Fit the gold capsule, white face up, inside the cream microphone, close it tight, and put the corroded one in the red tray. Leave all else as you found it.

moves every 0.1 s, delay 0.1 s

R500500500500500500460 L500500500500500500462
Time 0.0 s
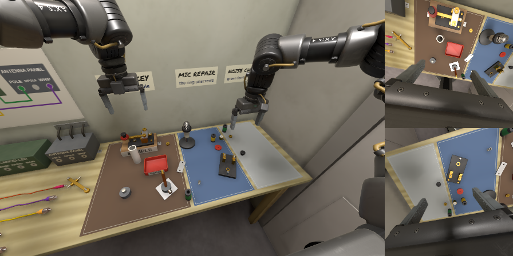C539 R557592364500600500403500478110e599508321 L440568358500600500597500523110e426499295 E487540

R493500498501494501460 L498501499500507500500
R483501495502486504460 L495502496500519500500
R471503492504476506473 L491503494500531500500
R462503489506467508500 L489505492500541500500
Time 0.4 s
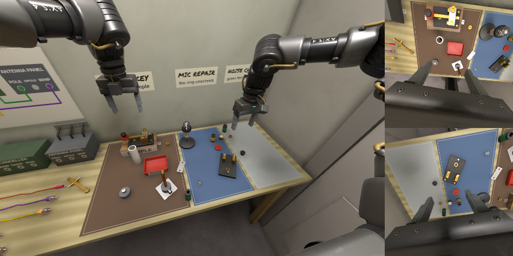C540 R552593363497600501406497465070e599508321 L438569357500600500600500506073e425498294 E487540

R455504486509462509500e501501500 L487506491500547500500
R453503486510460509500 L487506491500549500500e481496493
R453503486512460508500 L487506491500549500500e480501496
R453503487513461508500 L487507492500548500500e481501496
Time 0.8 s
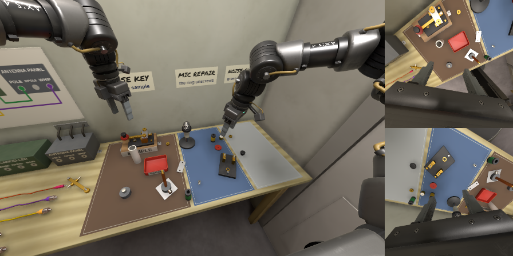C539 R534594358482598508439496421064e599509322 L433571354500600500582500442072e419495291 E487540

R453504487515461507500 L487507492500548500500e483500495
R452503487517461506500 L488506492500549500500e483502496
R452503486519462506500 L488506491500550500500e484501495
R452503486520462505500 L487506491500550500500e484501495
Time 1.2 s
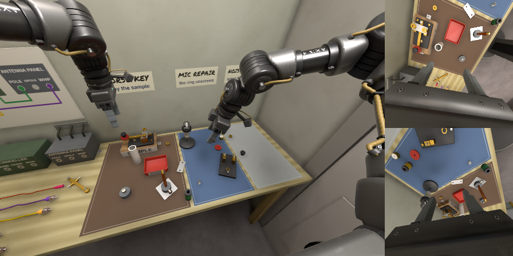C539 R515596353467593515489513401064e595510324 L428574351500600500526500404072e411496289 E487540

R453503486521463504500 L487506491500549500500e484501495
R454503487522464503500 L487506491500549500500e485501495
R454503487524466503500 L487506492500548500500e485502495
R453502486526466503500 L487506491500549500500e486501495
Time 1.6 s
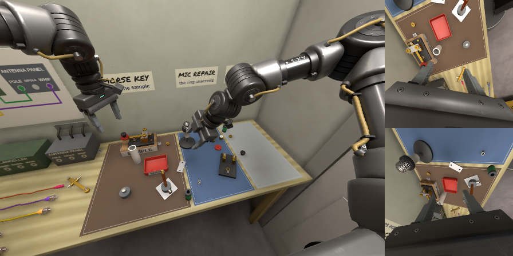C539 R496597348453585522538542417064e587512329 L423577347500600500458500409072e404496286 E487540

R453502486527467502500 L487507491500549500500e485503495
R454502486528468501500 L487506491500549500500e485503495
R454502486530470500500 L488506492500549500500e486503495
R455502487531471500500 L488506492500549500500e486503495
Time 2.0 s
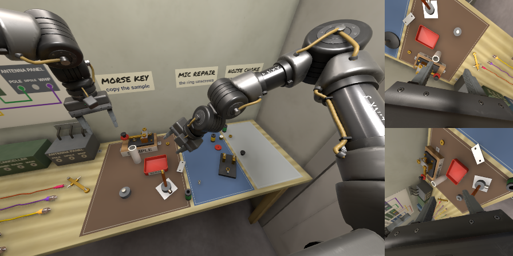C539 R476598342439575527566566464064e574516333 L418579343500600500409500458072e398497284 E487540

R455503486532472499500 L488507491500549500500e486503494
R455502487533474499500 L487506491500549500500e486503494
R454502486534475498500 L487506491500549500500e486503493
R455502487535476498500 L487506492500549500500e486504494
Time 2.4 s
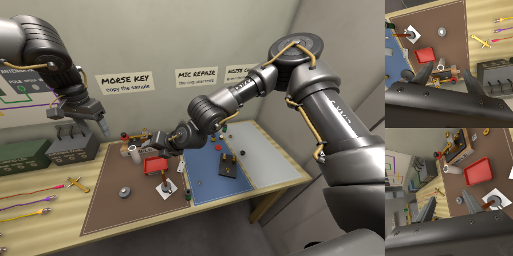C539 R457599336429562533570568524064e558521336 L412582340500600500404500527072e392498282 E487540

R455502486536477497500 L487506491500549500500e487504494
R455502486538479497500 L488506492500550500500e486505494
R456502486537481497500 L488506491500549500500e486505493
R457502487537483496500 L488506491500548500500
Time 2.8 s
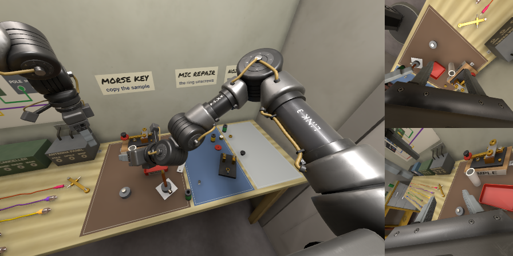C539 R438600331420547537556539573064e542529337 L407585337500600500444500583072e386500279 E487540

R464501490531487497500 L489505493500541500500e491502493
R473500491525490498500 L492504494500533500500e490505496
R485500495515494499500 L496502496500520500500
R494500498507497499500 L499501499500509500500
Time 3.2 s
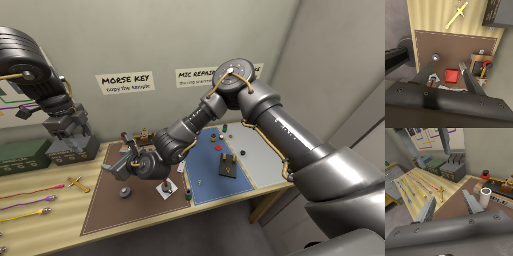C539 R424601326415535539542503591064e527534334 L403587334500600500494500600072e382502277 E487540

hold
R501499500500500500500
hold
hold
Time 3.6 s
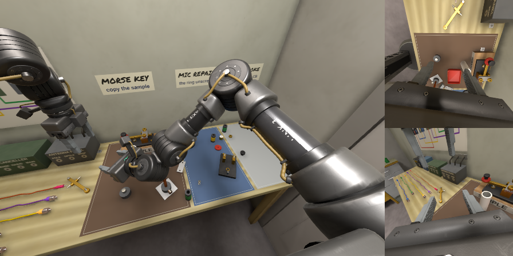C539 R423601326415534539541500591064e525534333 L403587334500600500498500600072e381502276 E487540

B500500499
B500500492
R501500500 B500500480
R502500501 B500500465
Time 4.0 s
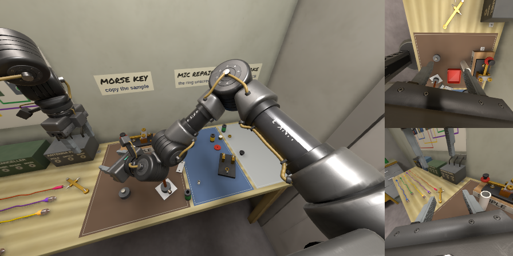C539 R424601326415534539541500591064e525534333 L403587334500600500498500600072e382502277 E487540

L503499501 B500500453
B500500442
R502500500 L502499501 B500500435
R502499500 B500500430
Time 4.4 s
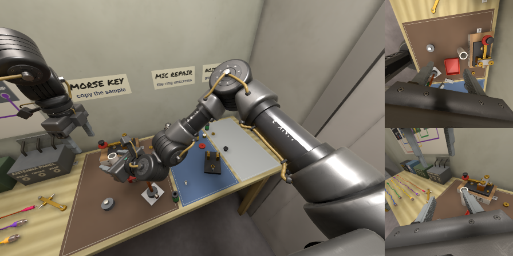C540 R424601326415534539542500591064e523534334 L403587334500600500498500600072e380502273 E487540

L501500500 B500500425
B500500424
R501500500 B500500428
B500500432
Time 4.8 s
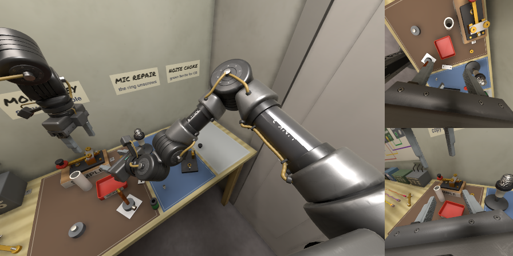C539 R424601327415534539541500591064e526534333 L404587334500600500498500600072e382502277 E487540

B500500438
B500500447
R499500499 L499500499 B500500459
B500500471
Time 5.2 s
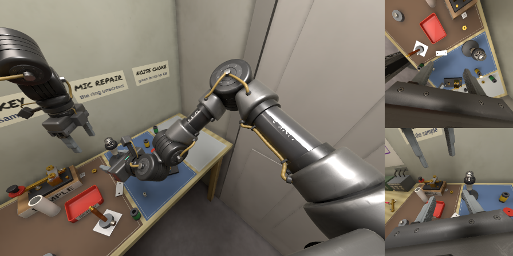C540 R424601327414534539541500591064e525534333 L403587334500600500498500600072e381502277 E487540

L498500498 B500500484
R498500498 L498500498 B504500495
B516500501
B531500501
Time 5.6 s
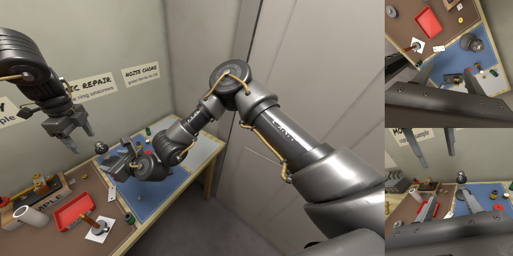C539 R423601326414534539541500591064e525534333 L403587334500600500498500600072e381502277 E487540

L499502505 B544500501
B551500501
B551500501
B542500500
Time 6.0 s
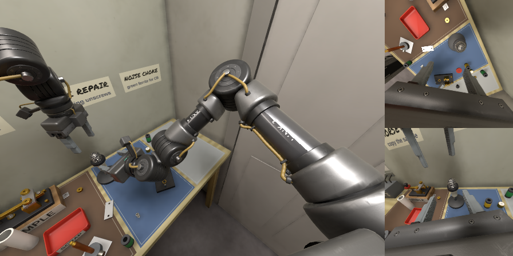C540 R424601326415534539542500591064e526534330 L403587333500600500498500600072e382502273 E487540

B530500500
B514500500
hold
hold
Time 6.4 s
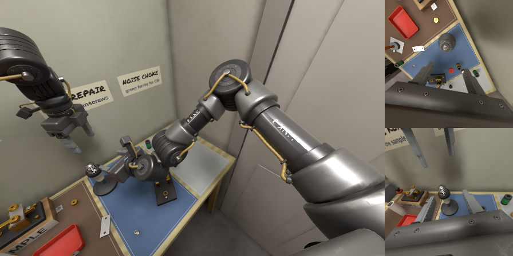C540 R424601326415534539541500591064e526534332 L403587333500600499498501600072e382502275 E487540

hold
hold
hold
E506500
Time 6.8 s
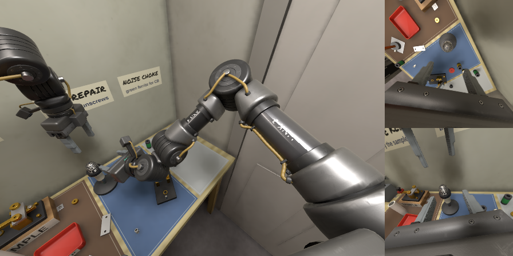C539 R424601326415534539541500591064e525534333 L403587334500600500498500600072e381502276 E487540

E527502
E559505
E594508
E621510
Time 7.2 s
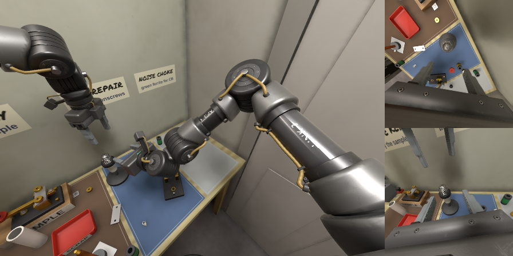C540 R438601336421534551554500584064e540534329 L419587346500600500512500599072e389502293 E495540

E634511
E630510
E614509
E583507
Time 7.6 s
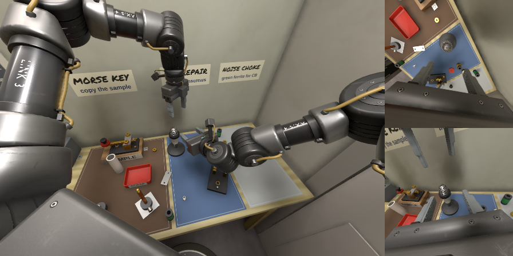C543 R504600352459534585590500543064e586533293 L493586371500600500562500578072e439501341 E527543

hold
hold
hold
hold
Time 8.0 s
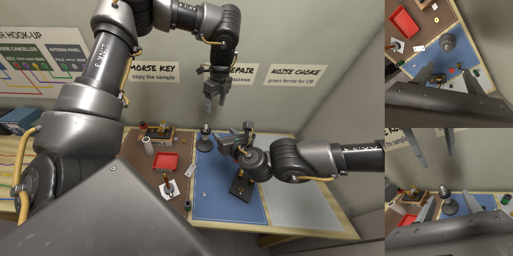C544 R531599348479534592597500523064e598533272 L524585369500600500578500563072e465500352 E539544

hold
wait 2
R497509505500497500500 L496511502500510500500
R494519511501494501500e504527503 L492523504500522500500e494514510
R491529518502491501500e511552502 L488535506500532500500e491523515
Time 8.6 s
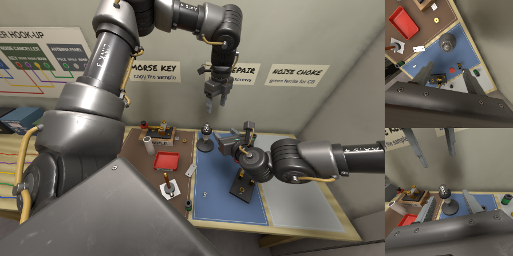C544 R531600349478534591597500524064e598534272 L524587370500600500581500559072e466501352 E539544

R490534521503490501500e514567499 L487540508500537500500
R490538519504489502500e507568498 L488536506500533500500
R491538514505489502500e501561496 L491526504501525500500
R494532509504491501500e500549494 L495513501501514500500
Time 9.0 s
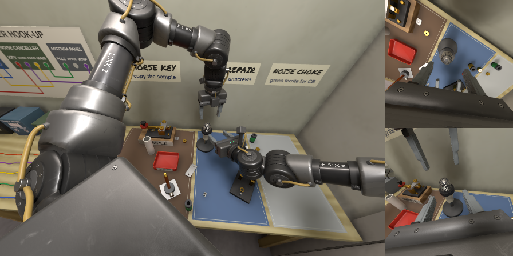C544 R526614356465531588593501537064e602557272 L519601372500600499599500515072e462509357 E539544

R496523505503494501500
R498513502502497501500
R499505501
hold
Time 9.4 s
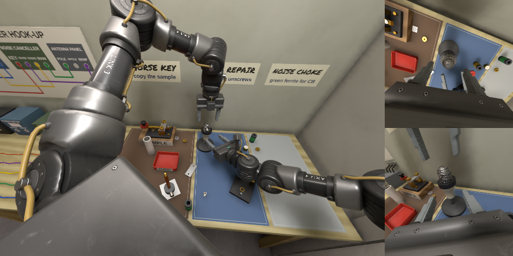C544 R524624359456526586589500545064e601571271 L518605372500600500600500503072e462510358 E539544

hold
hold
R496505508 L500509500500503500500
R491510517e485517504 L499520500500507500500
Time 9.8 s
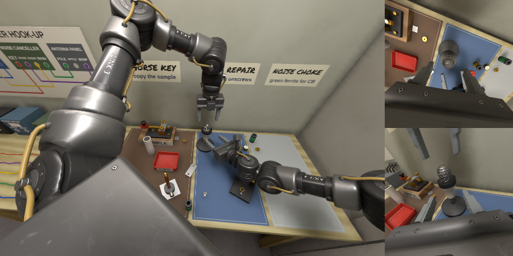C544 R524624360456526586589500545064e601572271 L518605373500600500600500503072e462510358 E539544

R487514522e481523504 L499528500499509500500
R488514522e479520505 L499529501500510500500
R489512520 L500527500500507500500
R491507518 L500521499
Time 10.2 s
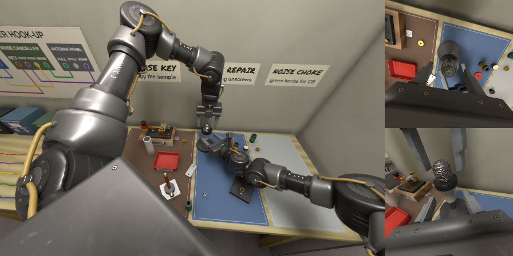C544 R520630368456526586589500546064e594579272 L518616372500600500599500490072e464516360 E539544

R491506516e482513503 L500518499
R493505514e486515500 L500514500
R496505508 L500510500
R499502504 L500504500
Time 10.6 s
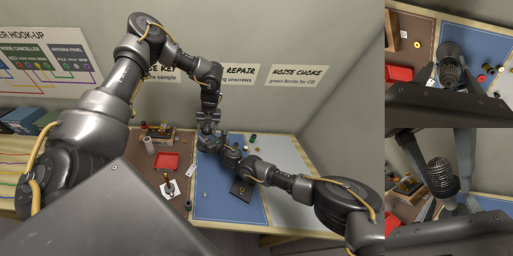C544 R516633375456526586589500546064e586585274 L518624372500600500599500489072e466521362 E539544

hold
L500500499
hold
R500500500500500500460 L500500500500500500460
R500500500500500500460 L500500500500500500460
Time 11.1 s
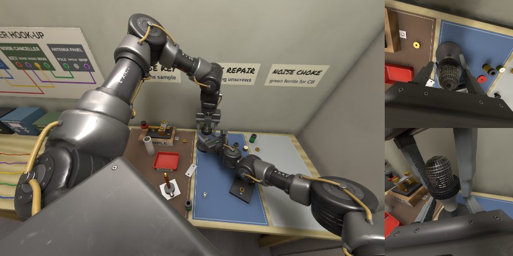C544 R516633376456526586589500545064e585586274 L518624372500600500599500489072e466522363 E539544

R500500500500500500460 L500499500500500500460
R500500499500500500460
R500500499500500500460
L500500499500500500460
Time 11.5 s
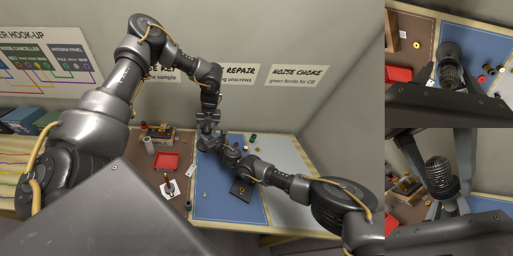C544 R516633376456526586589500545033e585586274 L518624373500600500599500489071e466522363 E539544

L500500499500500500460
L500500499500500500490
L500500499500500500490
L500500499500500500490
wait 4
L500501499
L500502499500499500500
L500503499500493500500
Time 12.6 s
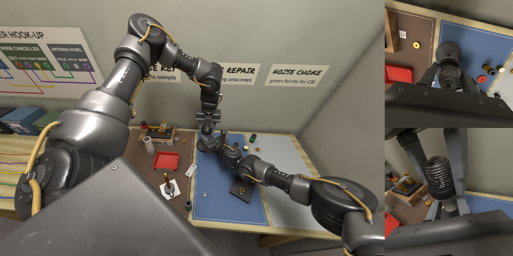C544 R516633376456526586589500545033e585586274 L518624372500600500599500489053e466522363 E539544

L500504499500485500500e497511504
L500504499500473500500e494516506
L500504500500462500500
L500504500500452500500
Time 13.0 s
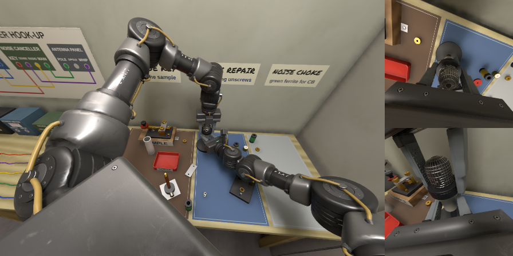C544 R516633376456526586589500546033e585586274 L518624373500600500600500508053e464525364 E539544

L500504499500446500500
L500504500500444500500
L500504500500443500500
L500504500500442500500
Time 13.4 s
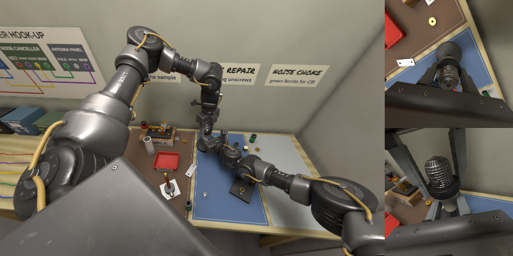C544 R516633376456526586589500546033e585586274 L518624373500600500570500572053e463529365 E539544

L500503500500443500500e498508502
L500503500500442500500e499504501
L501503500500442500500
L501503500500442500500e498507502
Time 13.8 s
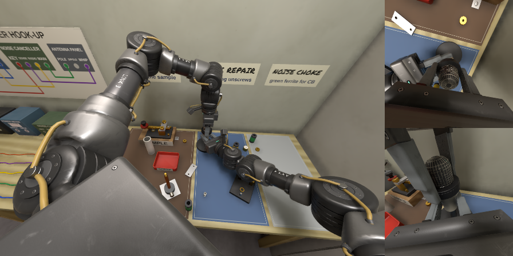C544 R516633376456526586589500546033e585586274 L518624372500600500506500600053e462531366 E539544

L501503500500443500500
L500503500500442500500
L500502501500442500500e498504501
L500502501500443500500e501496499
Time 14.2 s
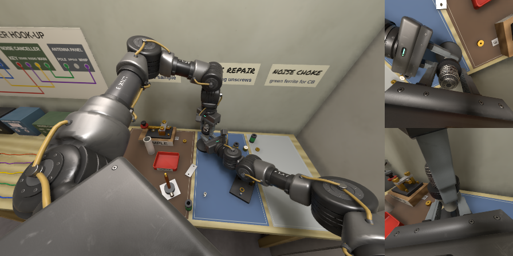C544 R516633376456526586589500546033e585586274 L518624372500600500425500566053e461534367 E539544

L500502501500443500500e501495499
L500502501500442500500
L500502501500442500500e499504501
L500502501500442500500e499500500
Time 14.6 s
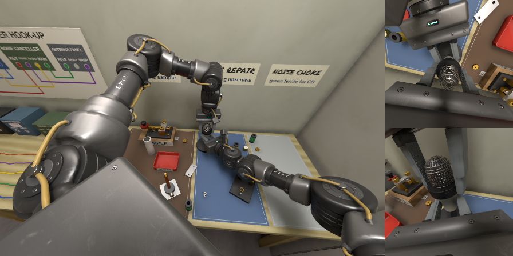C544 R516633376456526586589500546033e585586275 L518624372500600500400500502053e461533367 E539544

L500502501500443500500
L500501501500443500500e500500500
L499501501500443500500e500496499
L499501501500442500500
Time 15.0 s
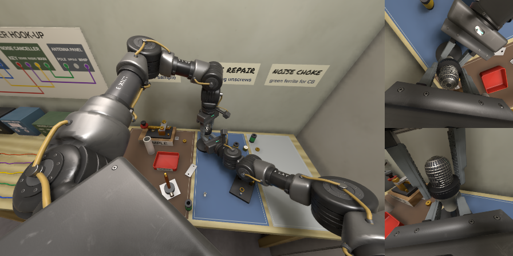C544 R516633376456526586589500546033e585586274 L518624372500600500437500422053e461534367 E539544

L499501501500442500500e498504501
L499501500500442500500e500499500
L499501500500443500500
L499501500500442500500e498503501
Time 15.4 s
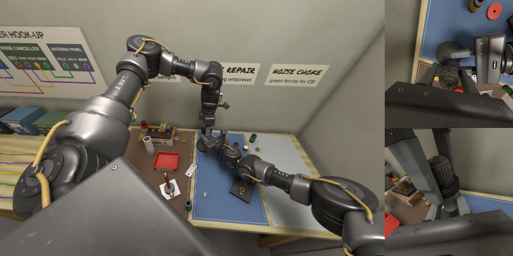C544 R516633376456526586589500546033e585586274 L518624372500600500513500401053e461533366 E539544

L499500500500443500500
L499500500500443500500e498504501
L499500500500446500500e500496499
L499500500500465500500
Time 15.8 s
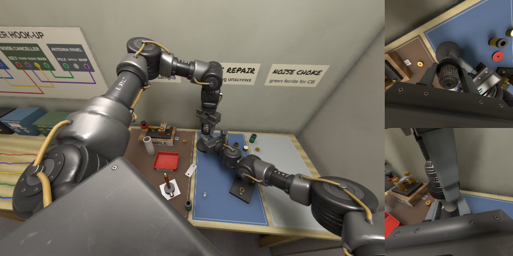C544 R516633376456526586589500545033e585586274 L518624372500600500581500441053e461535367 E539544

L500500500500486500500
hold
hold
L499500500500500500510
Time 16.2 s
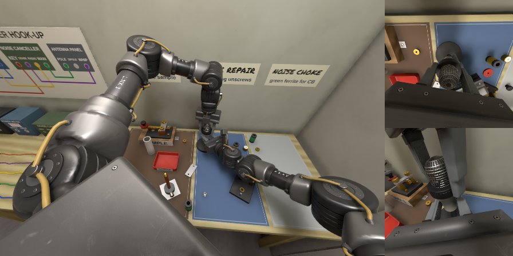C544 R516633376456526586589500545033e585586274 L518624372500600500595500469053e461533367 E539544

hold
hold
hold
L501500499500504500500
L501500499500523500500
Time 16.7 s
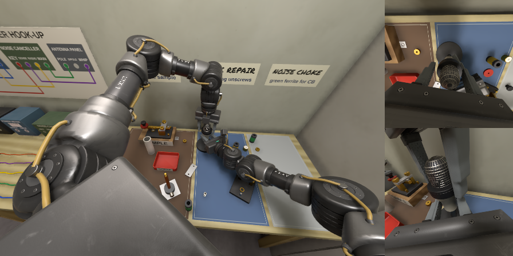C544 R516633376456526586589500545033e585586274 L517624373500600500595500469063e461533367 E539544

L501500500500543500500
L500500500500554500500e502492498
L500499500500556500500
L500499500501558500500e503489497
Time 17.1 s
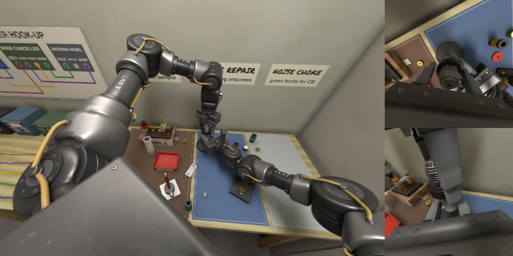C544 R516633376456526586589500545033e585586274 L518624372500600500569500427063e461532366 E539544

L500500500500557500500
L501500500500557500500
L500500500500557500500
L500499500500558500500e500499500
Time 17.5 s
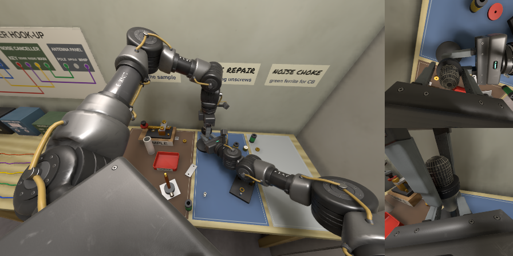C544 R516633376456526586589500545033e585586274 L518624372500600500505500400063e463529365 E539544

L500499499500557500500
L500500500500556500500e498503501
L500500500501557500500
L500500500500557500500
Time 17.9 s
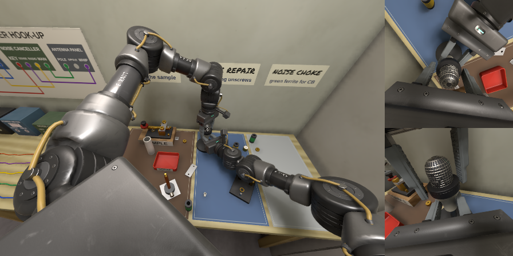C544 R516633376456526586589500545033e585586274 L518624372500600500424500436063e463528365 E539544

L500500499500557500500e500500500
L500500500500557500500
L500500500500557500500
L501499500500557500500e500500500
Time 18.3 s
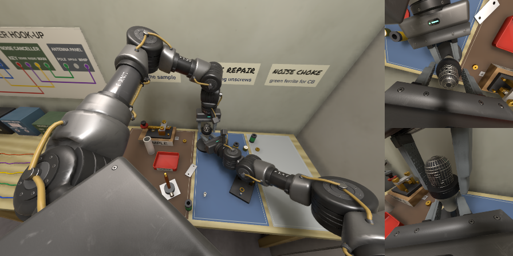C544 R516633376456526586589500545033e585586274 L518624372500600500401500511063e463528365 E539544

L501499499500557500500
L500500500500557500500
L500500500500557500500e498503501
L500500499500557500500
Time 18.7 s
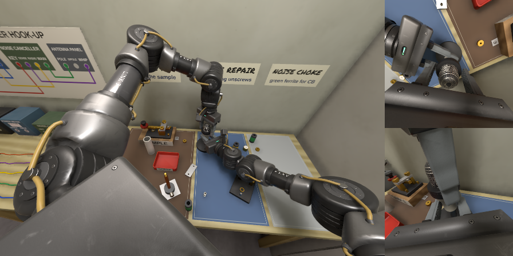C544 R516633376456526586589500545033e585586274 L518624372500600500439500579063e463527365 E539544

L499501500500557500500
L500499500500557500500e500499500
L500499499500556500500
L500500500500557500500
